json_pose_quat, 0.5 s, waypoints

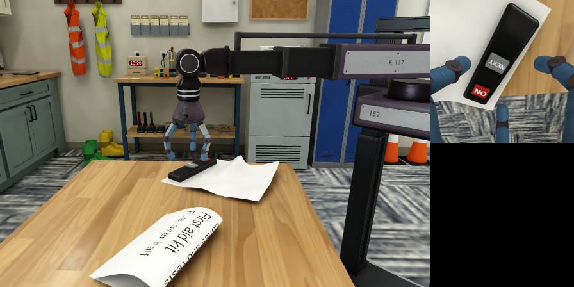R 622 -375 957, 0 0 -100, 18 -98 0, 86, tips 0 -51 146, 44 26 147, -44 26 147. Camera 1148 289 1260, -65 -69 -31, -73 68 1
{"arm": {"position": [0.622, -0.375, 0.957], "rotation": [0.002, 0.996, 0.090, 0.001], "gripper": 0.086, "thumb": [0.000, -0.051, 0.146], "index": [0.044, 0.026, 0.147], "middle": [-0.044, 0.026, 0.147]}}

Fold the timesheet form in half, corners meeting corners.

{"arm": {"position": [0.622, -0.376, 0.917], "gripper": 0.085, "thumb": [0.000, -0.050, 0.146], "index": [0.043, 0.026, 0.147]}}
